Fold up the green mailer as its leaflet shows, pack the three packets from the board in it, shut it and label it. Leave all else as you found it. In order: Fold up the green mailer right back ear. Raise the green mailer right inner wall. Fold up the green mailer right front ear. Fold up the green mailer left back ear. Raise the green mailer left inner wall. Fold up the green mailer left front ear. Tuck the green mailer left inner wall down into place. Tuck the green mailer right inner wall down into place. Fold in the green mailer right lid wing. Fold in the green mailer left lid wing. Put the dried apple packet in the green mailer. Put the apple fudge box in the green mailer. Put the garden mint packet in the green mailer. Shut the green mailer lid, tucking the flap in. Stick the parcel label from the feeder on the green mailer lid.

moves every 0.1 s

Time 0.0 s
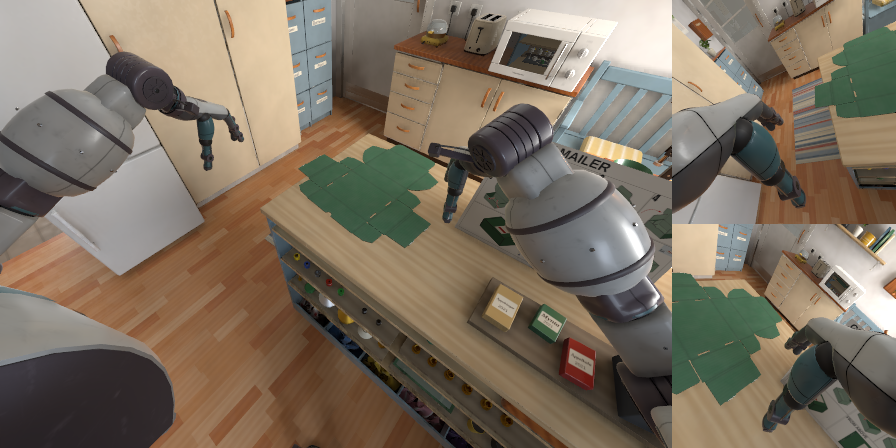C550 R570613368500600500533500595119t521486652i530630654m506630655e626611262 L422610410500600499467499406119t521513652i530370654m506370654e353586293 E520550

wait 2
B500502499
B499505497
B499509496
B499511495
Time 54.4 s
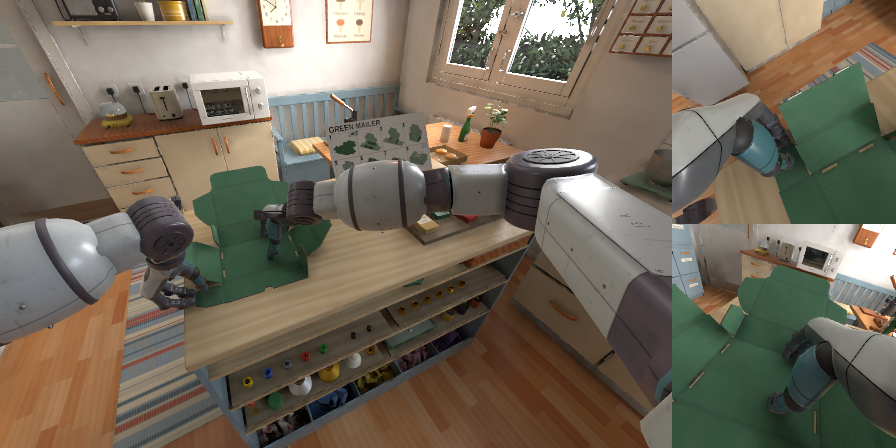C538 R451632395469595494463494593073t525512653i530605655m505606654e588556347 L416631351530590531587461529016t521460653i530424654m506422654e354565255 E481538

Rt492500500 L504505503
Rt492500500 L504501503
Rt491500500 L505497504m499498502
Rm500499501 L505492504m499501501e500494502
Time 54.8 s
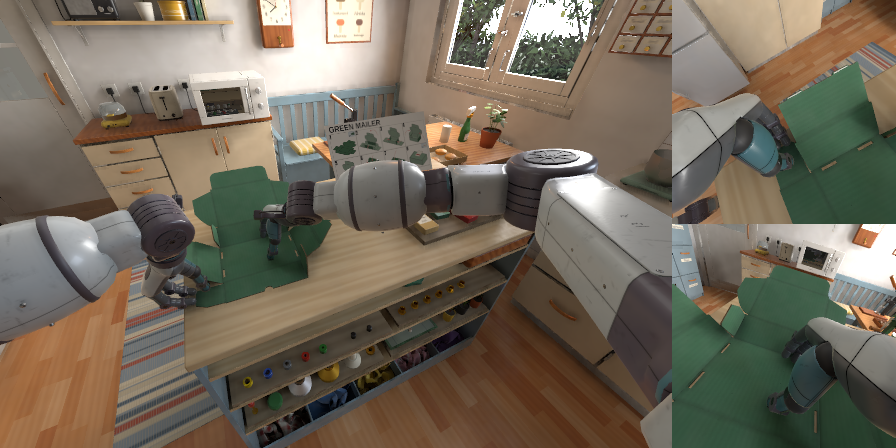C538 R451631395469595494463494593073t524512653i530605655m505606654e588556347 L417629351530590530587461529018t522460653i530424654m506418657e355565255 E481538

Rt490500500 L506487505m500504499e500493503
Rt490500500 L507484506m500507498e501491505
Rt489500500 L511484507m501510496
Rt489499499m500499501 L515483509m501513495
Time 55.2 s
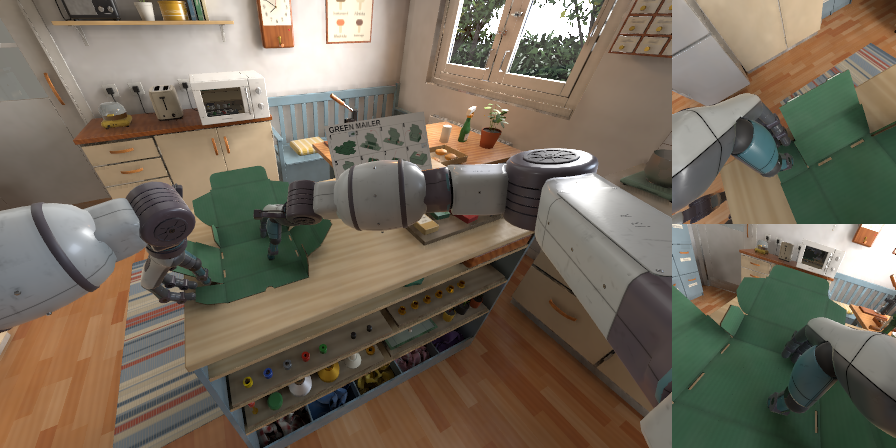C538 R451632395469595494463494593073t523512653i530605655m505606654e588556347 L419624352531590531587461529020t521460653i530424654m505415658e355562257 E481538

Rt490499499 L519486511m501514495
L518489511m500502499
Rt489499499 L519493510m500498500
Rm500499501 L521495511m500497501
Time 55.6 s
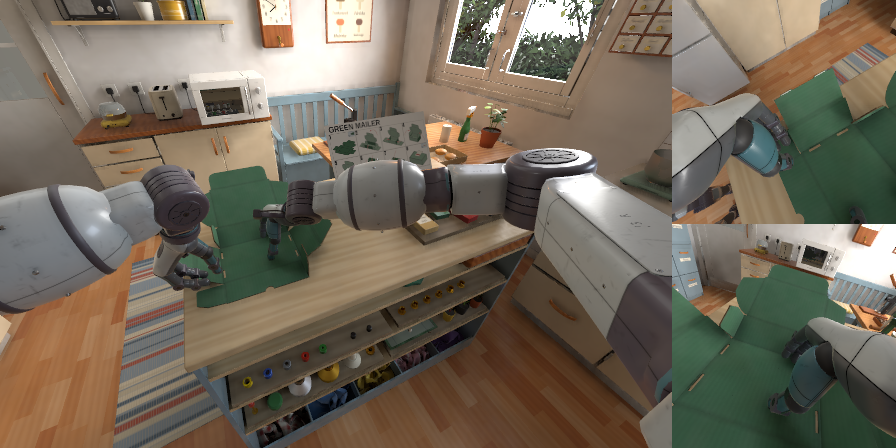C538 R451632395469595493463495593074t522511653i530605655m506606654e587556347 L427618355531590531587460529014t521460653i530424654m506426654e359561263 E481538

L522501512e513501518
Rt489499499 L523507513e514501518
Rm500498501 L522513512
Rt488499499 L519517510
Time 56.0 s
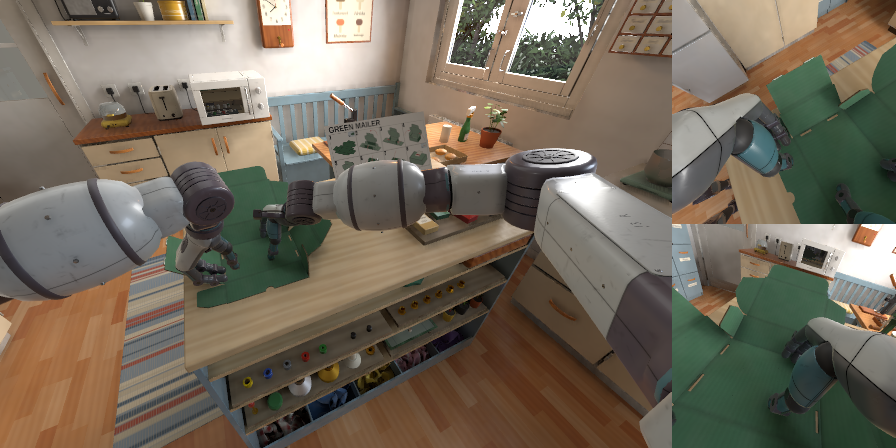C538 R451632395469595493464495593074t522511653i530605655m506606654e587556347 L436619360531590531587460529015t521460653i530424654m506425655e365562271 E481538

L515521508
L512522507
L509523507
Rt488499499 L506524505e505509503
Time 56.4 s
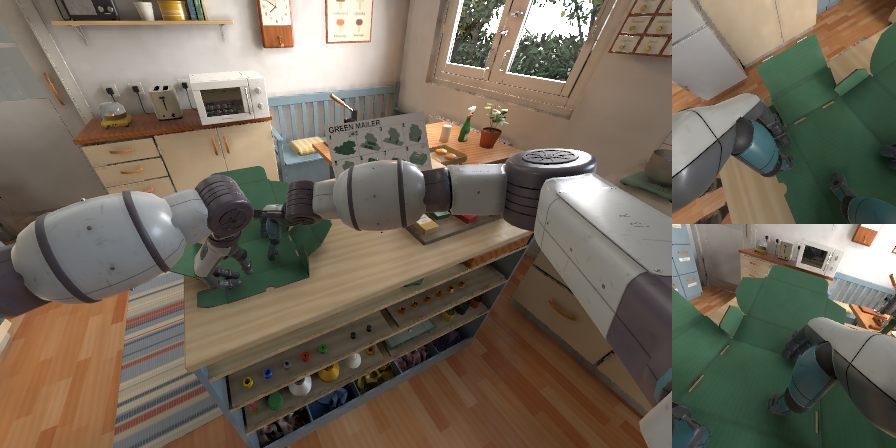C538 R451632395469595494464495593074t522511653i530605655m506605654e587556347 L442627362531590531587460529015t521460653i530424654m506425655e369567275 E481538

L503519503
Rt487499499
L504503492m500496502
Rt487499499 L510498477m500495502
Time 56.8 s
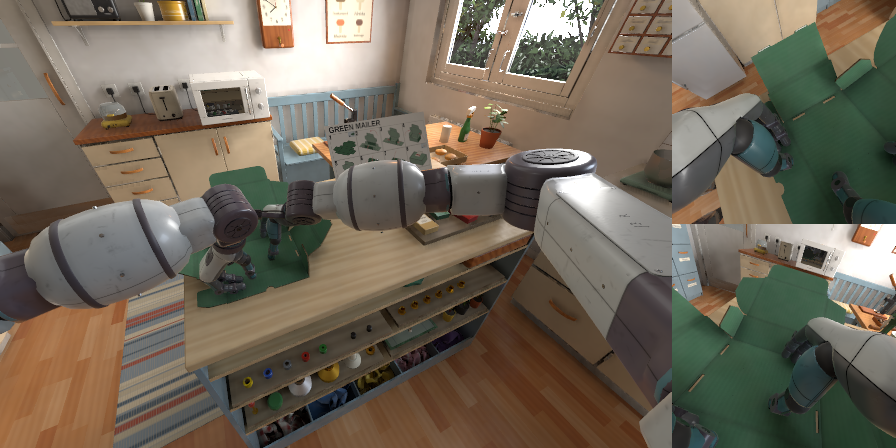C538 R451632395469595494464495593074t522511653i530605655m506606654e587556347 L442631362531590531587460529013t522460653i530425654m506428653e370568275 E481538

L512494466500500499500m500494503e490500489
L510491463500500498500m499495502e487498486
L500494470501501491500m499500500
L489498480503503482500m500502499
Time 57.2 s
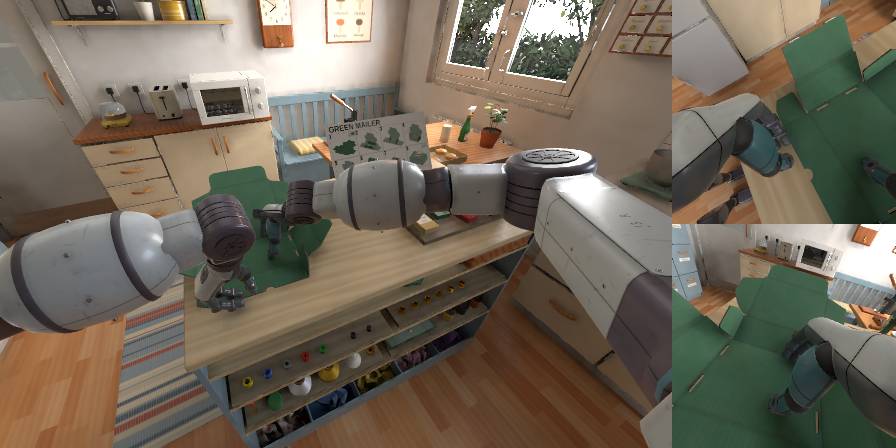C538 R450631395469595493464495593074t522511653i530605655m506606654e587556347 L447627347535588532585456528016t521460653i530424654m505422655e364569268 E481538

L479501487504504476500
Rt486499499 L476501489505504474500
L482501493504503480500
L490500498
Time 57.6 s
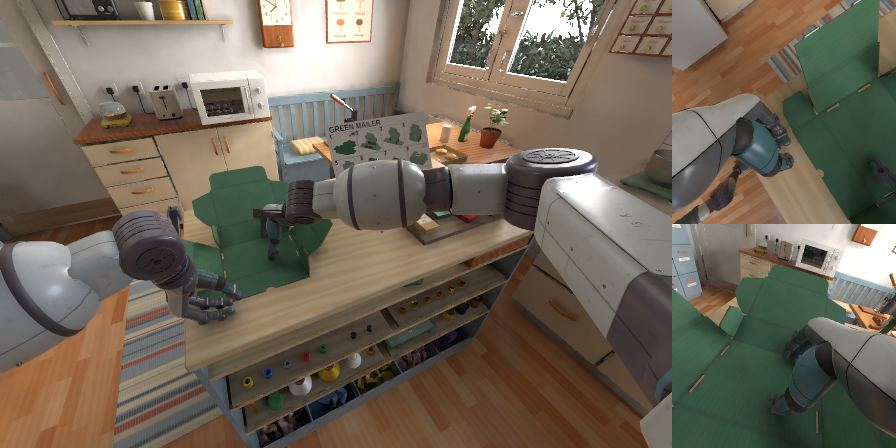C538 R451631395469595493464495593073t521511653i530605655m505605655e588556347 L441627342561571535569430521015t522460653i530424654m506424655e352573245 E481538

Rm501498501 L498500502
hold
hold
hold
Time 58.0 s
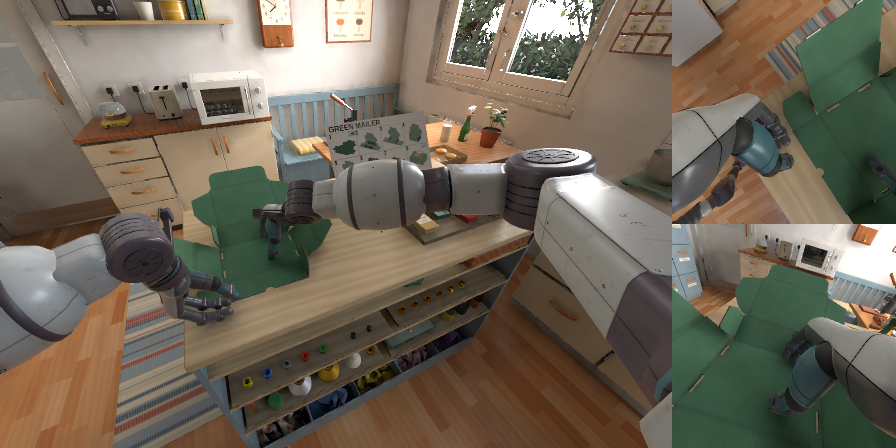C538 R451631395469595493464495593073t521511654i530605655m506605655e587556347 L440626341563569535567429520015t522460653i530424654m506424655e350573243 E481538

L499501502
Rt488499498 L501500502
hold
hold
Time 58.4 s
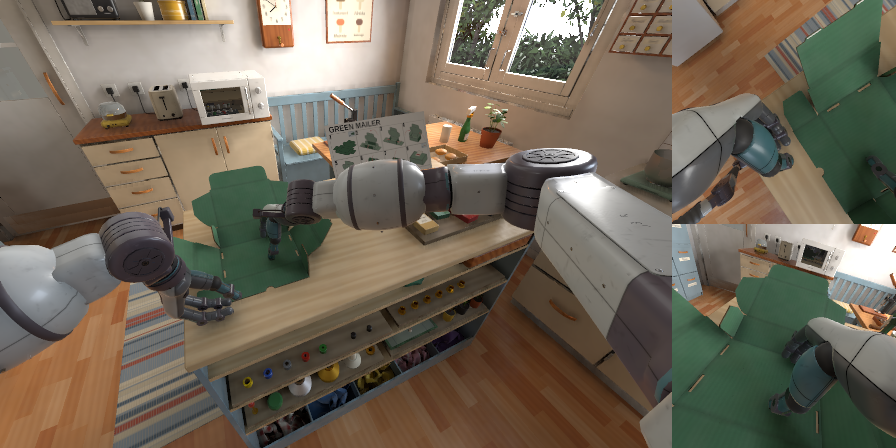C538 R451631395469595493464495593074t521511653i530605655m506605655e587556347 L440626341563569535567429520015t522460653i530424654m506424655e351573243 E481538

hold
Rt488499499m499499501 L496501503499500501500
R504518500500498500500 L481498507497498512500e502487513
R505518500500497500500m499499500 L464495512494496523500e506478525
